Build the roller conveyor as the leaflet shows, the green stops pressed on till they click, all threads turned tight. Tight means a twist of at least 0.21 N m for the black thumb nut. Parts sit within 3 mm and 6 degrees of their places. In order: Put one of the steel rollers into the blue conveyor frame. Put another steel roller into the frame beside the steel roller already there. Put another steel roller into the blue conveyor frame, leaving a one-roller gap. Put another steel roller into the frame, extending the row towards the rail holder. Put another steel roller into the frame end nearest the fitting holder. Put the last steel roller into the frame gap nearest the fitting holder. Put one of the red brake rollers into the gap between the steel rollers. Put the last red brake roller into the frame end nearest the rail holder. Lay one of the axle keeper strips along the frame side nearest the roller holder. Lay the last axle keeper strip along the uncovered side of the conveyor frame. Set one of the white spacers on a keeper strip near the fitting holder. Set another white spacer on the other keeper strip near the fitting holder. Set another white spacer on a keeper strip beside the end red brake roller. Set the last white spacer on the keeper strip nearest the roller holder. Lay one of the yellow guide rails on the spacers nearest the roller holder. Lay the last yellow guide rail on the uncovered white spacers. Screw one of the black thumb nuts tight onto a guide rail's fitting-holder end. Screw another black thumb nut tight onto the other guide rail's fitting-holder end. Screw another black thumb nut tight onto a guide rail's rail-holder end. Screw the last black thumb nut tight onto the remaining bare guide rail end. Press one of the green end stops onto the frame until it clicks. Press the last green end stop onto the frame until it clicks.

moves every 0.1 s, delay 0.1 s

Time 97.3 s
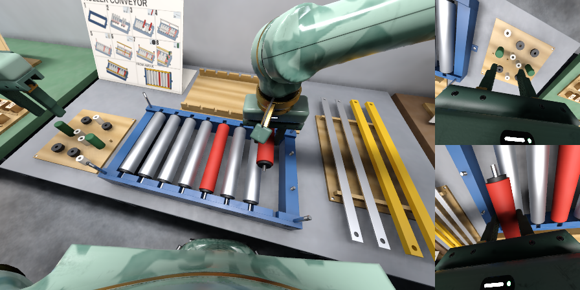C557 R535577296517599502404516524037e592497285 L400565315501600500400501506043e366527252 E503557

R510504457499500497500
R508509466499500497500
R504511480
R502510491e500508506
R501506496e501508505
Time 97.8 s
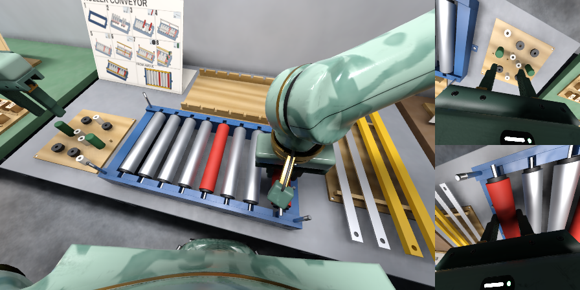C557 R539581279521598500405521524037e591496285 L400565315501600500400501506043e366527252 E503557

Re500502501
hold
hold
hold
hold
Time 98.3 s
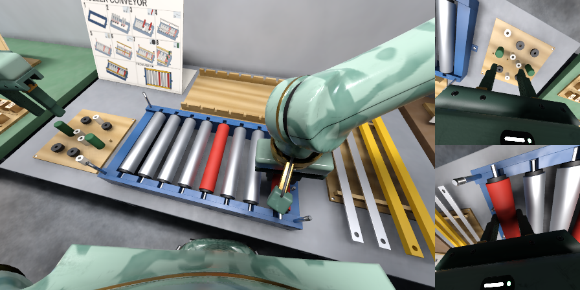C557 R539582278521598500405521524037e591497285 L400564314501600500400501506043e366527252 E503557

hold
R500499501499500497500
R500500502497499491500
R501500503497499488500
R501500503497500487500
R501501502497500490500
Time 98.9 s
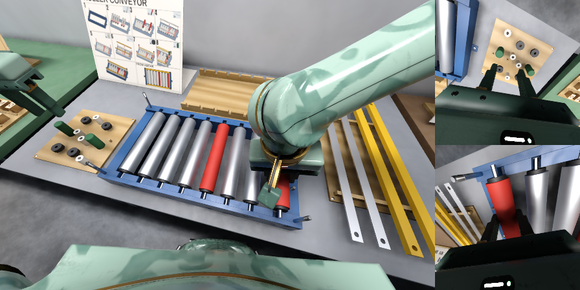C557 R539582279534594495409534522037e581495288 L400565314501600500400501506043e366527252 E503557

R500503501
R500504501
R501504500
R500504500501500499500
R500504500
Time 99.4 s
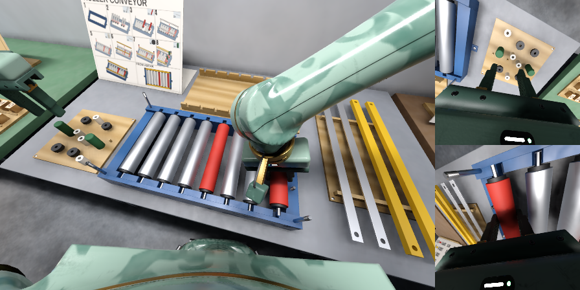C557 R540585280540591493411540521037e577496290 L400564314501600500400501506043e366527252 E503557

R499504499501500500500
R500504499
R500504500502500500500
R500504500
R500504499
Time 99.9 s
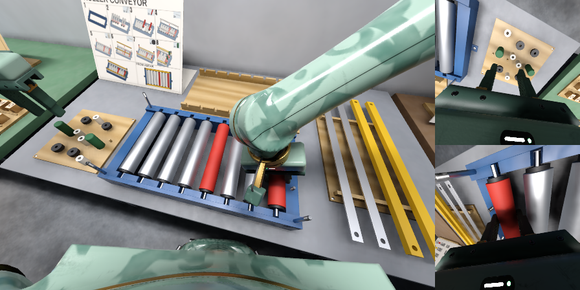C557 R539588280540591494411540521037e576498291 L400564314501600500400501506043e366527252 E503557

R500504499501500499500
R500504499
R500503500
R500504500501499500510
R500499499500500500505
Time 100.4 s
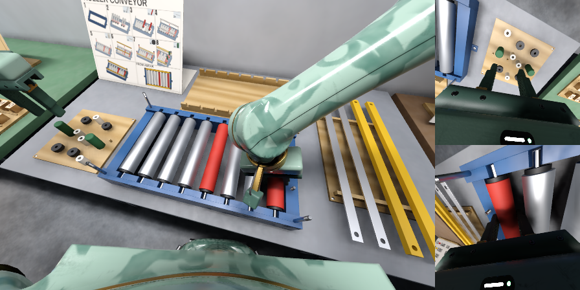C557 R540591280540591495411541522038e575499292 L400564314501600500400501506043e366527253 E503557

hold
hold
hold
R499500500
hold
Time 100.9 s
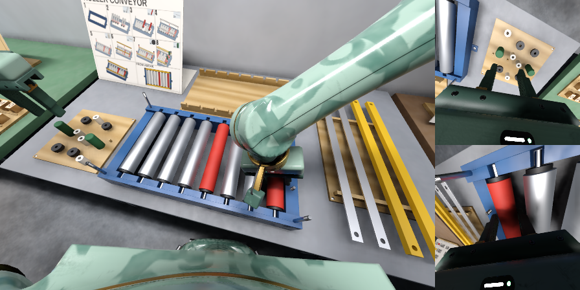C557 R540590280540592494411540522041e576499292 L399564314501600500400501506043e365527252 E503557

R498498500
R497492500
R495482500
R494468501
R495460501500498504500
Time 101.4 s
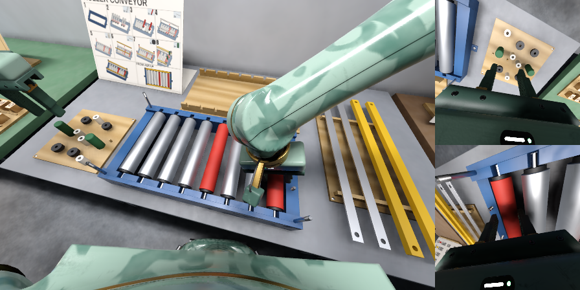C557 R538582280540591495411540522042e576493288 L400564314501600500400501506043e366527252 E503557

R496458500501494515500e544487477
R498461500501491522500e563500475
R500465500500490523500e562510475
R500472499500491519500
R500482499500494513500
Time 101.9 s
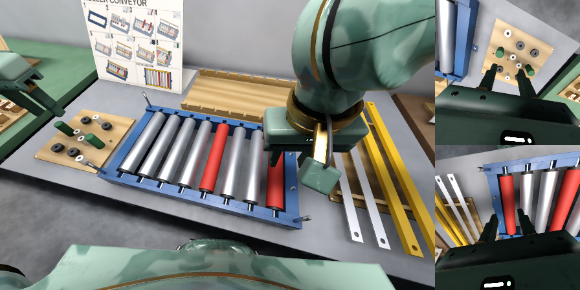C557 R536563280507600500401507508042e602492275 L399564314501600500400501506043e365527252 E503557

R500490500500497507500
hold
hold
hold
hold
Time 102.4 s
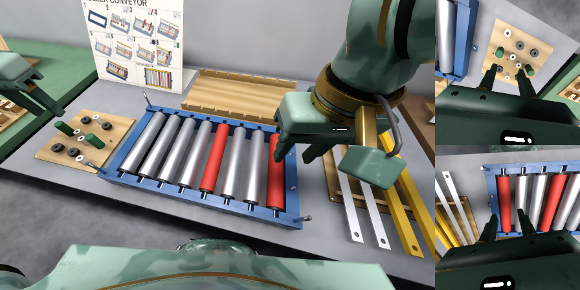C557 R536560280501600500400501505042e606494273 L400564314501600500400501506043e366527252 E503557

hold
R500500499
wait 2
R500499499
R500495498e500492495 L500494499e500498500
R500486498501500500500e499480489 L500485498501500500500e501493500
R500478498e498473486 L500477498e501488500
R500477498e498473487 L500476498e502485501
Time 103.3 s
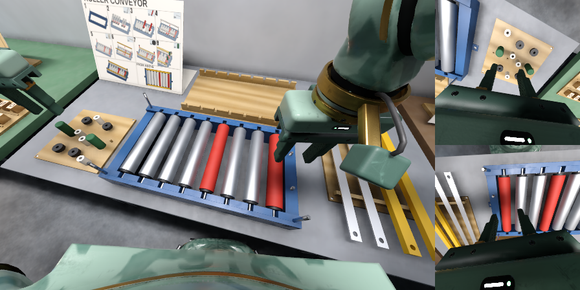C557 R537559281501600501400501505042e606490270 L400563315501600501400501506043e366527254 E503557

R500480500e498477490 L500480499e502485501
R500482501e498479492 L500483501e502485500
R500483501e498479492 L500484501e502484501
R500489500e498482495 L500489500e502487500
R500496500e498489498 L500496500499500500500e501493500
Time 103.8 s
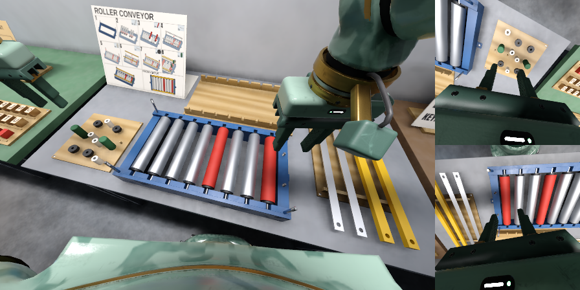C557 R537559287501600501400501505042e604488272 L400563321501600501400501506043e367530259 E503557

R500500501499500500500e500496500
hold
hold
hold
B499499497
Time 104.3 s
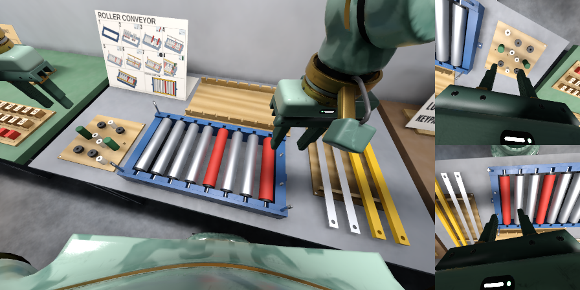C557 R537561288501600500400501505042e604490273 L400565322501600500400501506043e368531260 E503557

B493498484
B485496466
R502499497 B479493453
B477493450
B480494455
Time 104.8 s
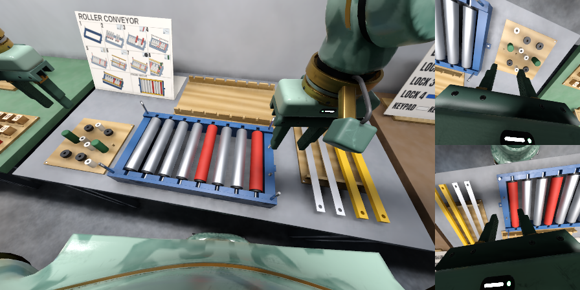C557 R537561288501600500400501505042e604490272 L400565322501600500400501506043e368531260 E503557

B487496470
hold
R498500501500500500500
hold
R501499499
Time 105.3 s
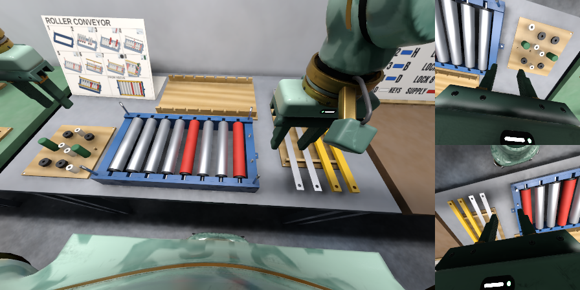C557 R537561288501600500400501505042e605490272 L400565322501600500400501506043e368531260 E503557

hold
hold
hold
E505498
E523491
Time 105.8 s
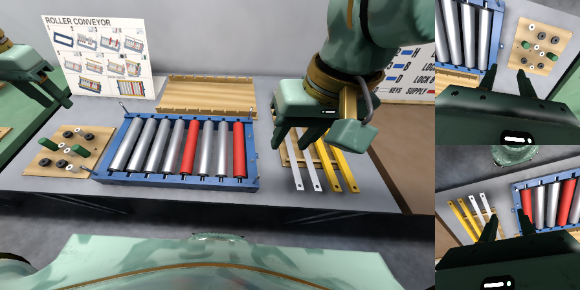C557 R537561288501600500400501505042e605490272 L400565322501600500400501506043e368531260 E503557

E545482
E557477
E549481
hold
hold
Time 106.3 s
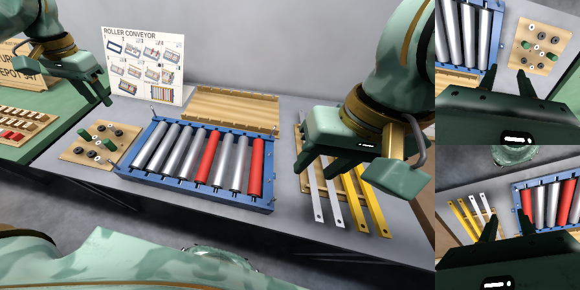C552 R548563277501600500404501527042e611491247 L422566341501600500404501528043e377533288 E516552

hold
hold
hold
hold
R500500500500500500497
R501504502 L496502499
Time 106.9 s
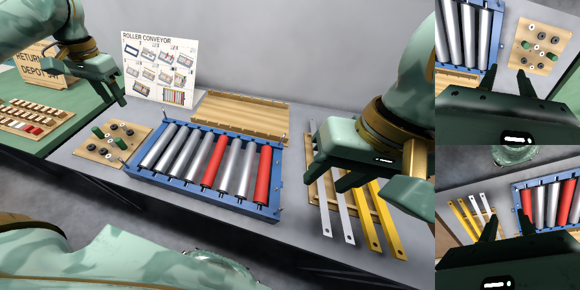C552 R550563276501600500405501530042e611491244 L425567343501600500405501530043e379533291 E517552

R503509506 L491505498
R505518512 L483509498
R507527517 L475513497
R513536520 L467518496
R520541519 L464521495
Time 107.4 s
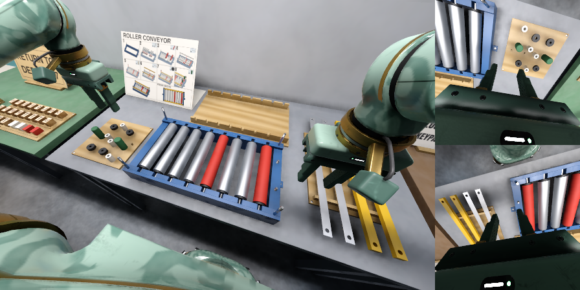C552 R553575283501600499405501530039e613500250 L414573341501600500405501530043e374535283 E517552

R531541510 L466520495500500501500
R539538499 L471516496
R543532490 L481510497
R543526485 L488505498
R536521486500501500500 L495502499
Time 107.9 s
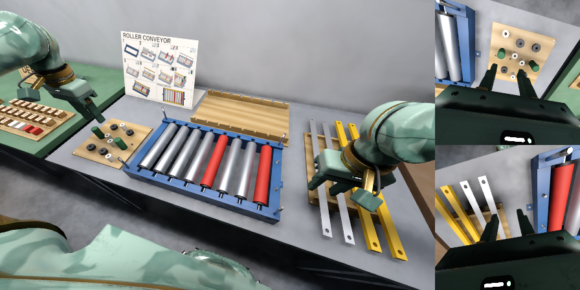C552 R573594283500600500405500530039e627516241 L401581340500600500405500530043e370536275 E517552

R527518489
R516515493500500500500 L499500500
R507512496
hold
hold
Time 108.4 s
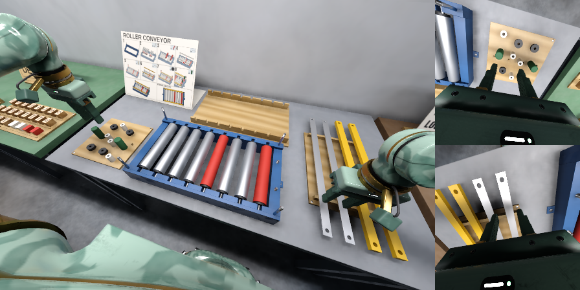C552 R581602279500600500405500530039e631522234 L400581340500600500405500530043e370536275 E517552

hold
R500500500
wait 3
R501501504
R503502512
R506504523
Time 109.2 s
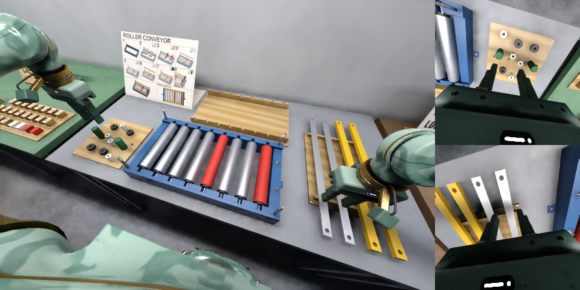C552 R582602282500600500405500530039e630523236 L400581340500600500405500530043e370536275 E517552

R509505532
R511507538501500500500
R511508539
R510509534
R508510527
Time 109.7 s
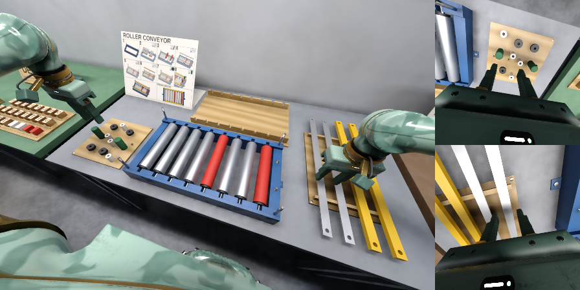C552 R587606301500600499405500530039e626525247 L400581340500600500405500530043e370536275 E517552

R505512517
R502514509
R501513503
R500510500
R500506500
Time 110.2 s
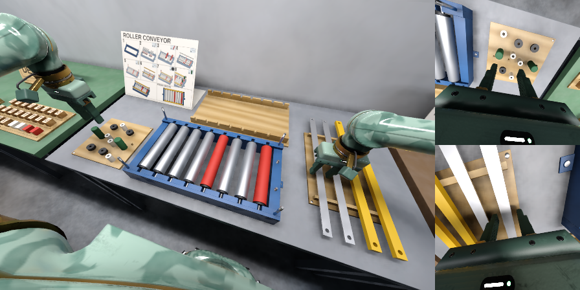C552 R589613306500600500405500530039e624530251 L400581340500600500405500530043e370536275 E517552

hold
hold
R500499499
hold
hold
R500499500500500500461
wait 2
R500500499
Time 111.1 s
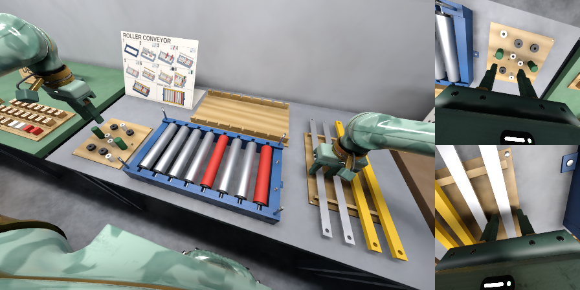C552 R589614306500600500405500531032e624530251 L400581340500600500405500530043e370536275 E517552

hold
hold
R500499499
R500494499
R499487500
R497477500500495500500
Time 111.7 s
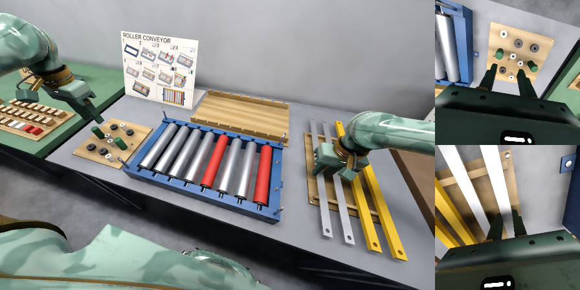C552 R589611306500600500405500531021e624529250 L400581340500600500405500530043e370536275 E517552

R495469499500490500500
R493461499500486499500
R491457499500483499500
R487458500500483500500
R485464502500483500500
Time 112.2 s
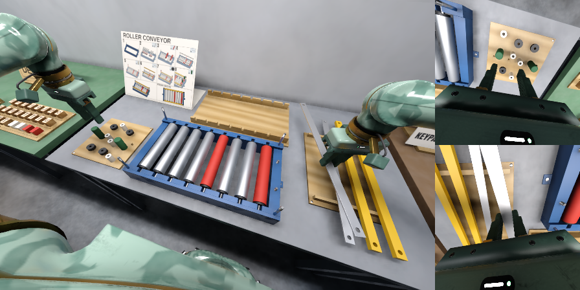C552 R584591306500600500400500504021e624519248 L400581340500600500405500530043e370536275 E517552

R481473505500482500500
R478483507499483500500
R475489510499483499500
R472494511500483500500
R470498512500483500500
